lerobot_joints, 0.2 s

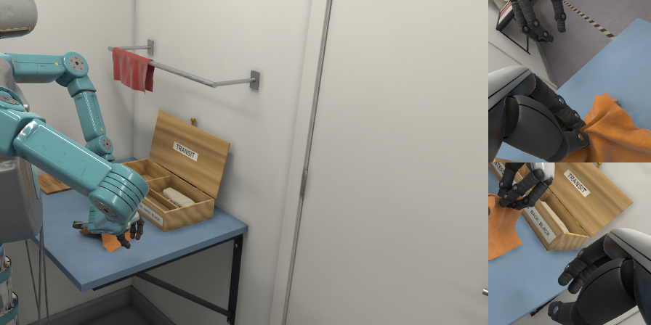R joints 70 48 -125 118 -32 -39 105, 371 -110 903, 25 23 -94, 71 62 34, 21, tips 15 28 124, 21 65 125, 4 65 125. L joints 92 27 -142 102 15 -5 65, 375 91 883, 0 0 -100, -25 97 0, 0, tips 17 -35 124, 22 -49 125, 5 -48 125. Torso joints 424. Base. Camera -52 -1382 1675, 49 80 -36, 87 -49 9
{"right_j1.pos": 69.6, "right_j2.pos": 48.2, "right_j3.pos": -124.5, "right_j4.pos": 117.6, "right_j5.pos": -32.1, "right_j6.pos": -39.4, "right_j7.pos": 104.8, "right_grip.pos": 22, "right_thumb_x.pos": 15.1, "right_thumb_y.pos": 28.4, "right_thumb_z.pos": 124.0, "right_index_x.pos": 20.9, "right_index_y.pos": 64.7, "right_index_z.pos": 125.4, "right_middle_x.pos": 4.1, "right_middle_y.pos": 65.0, "right_middle_z.pos": 124.8, "left_j1.pos": 92.3, "left_j2.pos": 27.0, "left_j3.pos": -142.1, "left_j4.pos": 102.0, "left_j5.pos": 15.2, "left_j6.pos": -5.0, "left_j7.pos": 64.6, "left_grip.pos": 0, "left_thumb_x.pos": 17.1, "left_thumb_y.pos": -35.4, "left_thumb_z.pos": 124.0, "left_index_x.pos": 21.6, "left_index_y.pos": -49.5, "left_index_z.pos": 125.4, "left_middle_x.pos": 5.4, "left_middle_y.pos": -48.0, "left_middle_z.pos": 125.0, "t1.pos": 423.8, "forward.pos": 0.0, "left.pos": 0.0, "turn_left.pos": 0.0}

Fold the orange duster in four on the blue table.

{"right_j1.pos": 69.6, "right_j2.pos": 48.2, "right_j3.pos": -124.5, "right_j4.pos": 117.6, "right_j5.pos": -32.1, "right_j6.pos": -39.4, "right_j7.pos": 104.8, "right_grip.pos": 22, "right_thumb_x.pos": 14.8, "right_thumb_y.pos": 28.0, "right_thumb_z.pos": 124.3, "right_index_x.pos": 21.0, "right_index_y.pos": 64.6, "right_index_z.pos": 125.4, "right_middle_x.pos": 4.1, "right_middle_y.pos": 65.0, "right_middle_z.pos": 124.8, "left_j1.pos": 94.2, "left_j2.pos": 27.1, "left_j3.pos": -142.7, "left_j4.pos": 103.4, "left_j5.pos": 15.8, "left_j6.pos": -5.2, "left_j7.pos": 64.9, "left_grip.pos": 0, "left_thumb_x.pos": 20.7, "left_thumb_y.pos": -73.0, "left_thumb_z.pos": 104.8, "left_index_x.pos": 17.4, "left_index_y.pos": -23.1, "left_index_z.pos": 110.5, "left_middle_x.pos": 5.0, "left_middle_y.pos": -36.5, "left_middle_z.pos": 118.2, "t1.pos": 423.9, "forward.pos": 0.0, "left.pos": 0.0, "turn_left.pos": 0.0}
